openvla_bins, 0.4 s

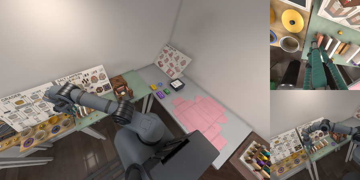R -537 213 822, -1 58 81, -1 -81 58, 33. Base. Camera 839, 0 -59 -81

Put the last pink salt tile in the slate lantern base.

128 129 129 128 128 128 22 128 128 128
